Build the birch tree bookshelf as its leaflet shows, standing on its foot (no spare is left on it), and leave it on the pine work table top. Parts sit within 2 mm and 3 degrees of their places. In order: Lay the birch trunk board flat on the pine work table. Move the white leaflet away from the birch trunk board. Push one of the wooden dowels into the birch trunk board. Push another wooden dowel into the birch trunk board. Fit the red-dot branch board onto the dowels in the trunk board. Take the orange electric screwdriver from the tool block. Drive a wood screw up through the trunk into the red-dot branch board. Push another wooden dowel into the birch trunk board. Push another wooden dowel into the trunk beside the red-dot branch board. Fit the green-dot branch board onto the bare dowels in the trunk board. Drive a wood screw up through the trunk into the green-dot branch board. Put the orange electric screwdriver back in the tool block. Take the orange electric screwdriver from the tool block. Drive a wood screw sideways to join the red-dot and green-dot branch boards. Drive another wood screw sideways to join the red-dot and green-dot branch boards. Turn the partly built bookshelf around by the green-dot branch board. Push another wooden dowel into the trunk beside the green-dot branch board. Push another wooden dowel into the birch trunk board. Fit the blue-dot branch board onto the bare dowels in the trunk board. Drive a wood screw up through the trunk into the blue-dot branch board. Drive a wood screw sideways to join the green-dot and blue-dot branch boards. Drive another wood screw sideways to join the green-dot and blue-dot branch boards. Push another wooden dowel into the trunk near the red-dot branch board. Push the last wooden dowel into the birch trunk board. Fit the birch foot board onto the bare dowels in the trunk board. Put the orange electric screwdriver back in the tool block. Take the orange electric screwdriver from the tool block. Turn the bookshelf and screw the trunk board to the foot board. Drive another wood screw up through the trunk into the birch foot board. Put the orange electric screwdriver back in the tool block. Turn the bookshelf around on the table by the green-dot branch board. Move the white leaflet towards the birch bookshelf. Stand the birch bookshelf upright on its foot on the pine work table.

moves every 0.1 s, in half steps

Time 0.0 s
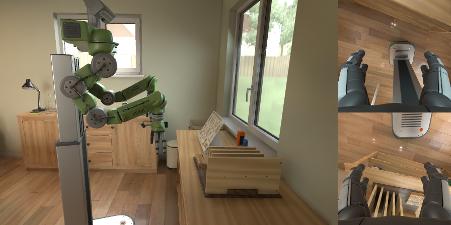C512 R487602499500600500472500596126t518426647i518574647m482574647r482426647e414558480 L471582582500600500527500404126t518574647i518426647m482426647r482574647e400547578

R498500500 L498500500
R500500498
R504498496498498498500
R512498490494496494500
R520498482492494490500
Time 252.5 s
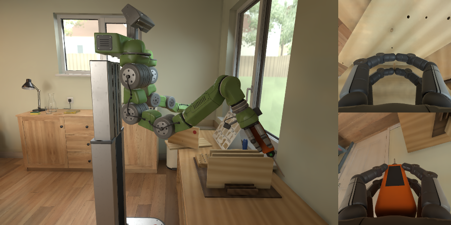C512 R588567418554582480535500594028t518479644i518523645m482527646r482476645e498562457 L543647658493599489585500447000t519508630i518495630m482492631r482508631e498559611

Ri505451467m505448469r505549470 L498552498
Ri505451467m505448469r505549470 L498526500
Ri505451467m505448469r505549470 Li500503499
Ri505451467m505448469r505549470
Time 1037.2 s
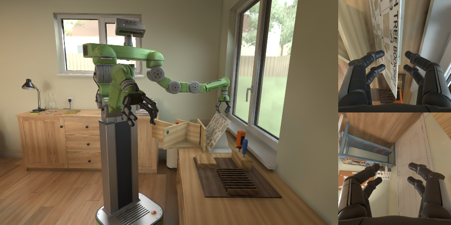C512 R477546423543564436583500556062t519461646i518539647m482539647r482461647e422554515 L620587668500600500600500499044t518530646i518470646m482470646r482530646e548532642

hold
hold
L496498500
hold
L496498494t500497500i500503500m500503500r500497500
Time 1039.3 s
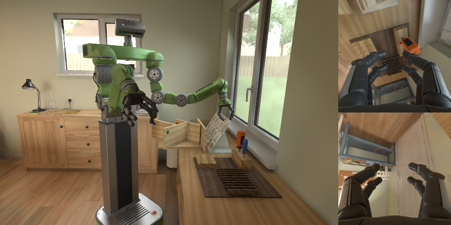C512 R477546423543564436583500556062t519461646i518539647m482539647r482461647e422555515 L605584587517595474594477476034t518525647i518475647m482475646r482525646e524554612

L462498398488512490500
L460498400488512490500
L456498402488512488500
L454498402488512488500
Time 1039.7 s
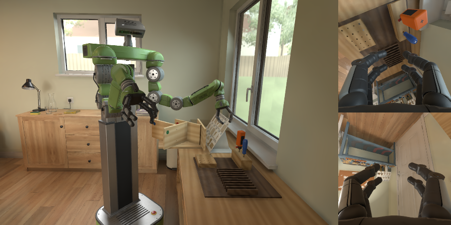C512 R477546422543564436583500556062t519461646i518539647m482539647r482461647e422555515 L597584566523591465590466471034t518525647i518475647m482475646r482525646e516559606

L450498404488512488500
L448498406488512488500
L444498410488512486500
L440498412488512484500
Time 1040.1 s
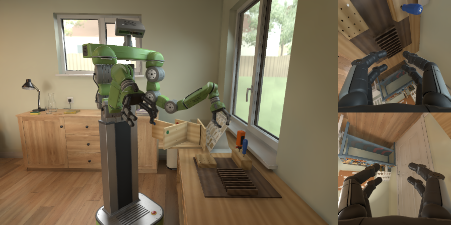C512 R477546422543564436583500556062t519461646i518539647m482539647r482461647e422555515 L588584548527586457584457467034t518525647i518475647m482475646r482525646e507565602

L434500416488514482500
L430500420486514482500
L422502426486514482500
L418502432486514480500
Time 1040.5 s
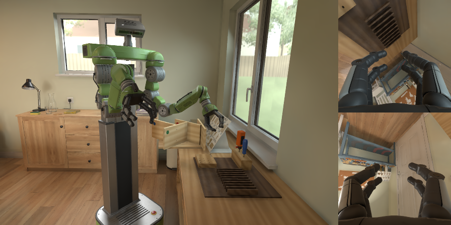C512 R477546422543564436583500556062t519461646i518539647m482539647r482461647e422554515 L573584530534578447574443464034t518525647i518475647m482475646r482525646e496572601

L412506440486514478500
L406508448486514476500
L402510458486514476500
L398514464486514476500
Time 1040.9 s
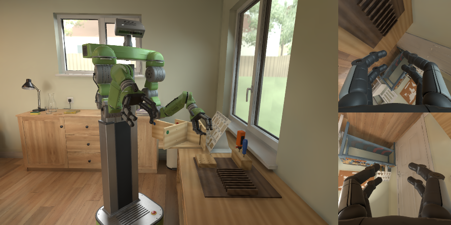C512 R477546422543564436583500556062t519461646i518539647m482539647r482461647e422554515 L552585517541565436557427463034t518525647i518475647m482475646r482525647e482578608

L396518472486514474500
L396522480486514472500
L396526490486512472500
L398530496486512470500
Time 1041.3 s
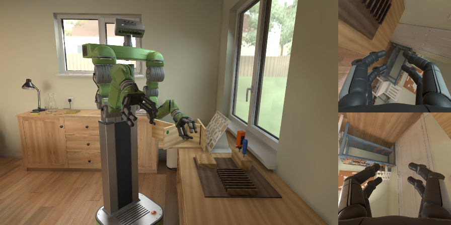C512 R477546422543564436583500556062t519461646i518539647m482539647r482461647e422554515 L533589512546552428540415465034t518525647i518475647m482475646r482525647e471582623

L406534502486510470500
L418532504488510474500
L438524506490508480500
L460516504494506488500
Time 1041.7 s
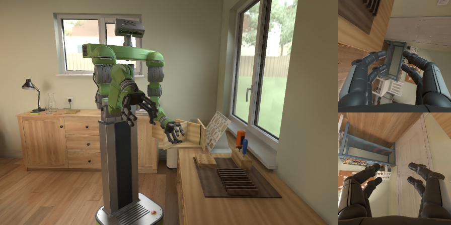C512 R477546422543564436583500556062t519461646i518539647m482539647r482461647e422554515 L516594513550536421521407470034t518525647i518475647m482475646r482525647e472583637

L482508502496502494500
L494504502
L498500502500500500500
hold
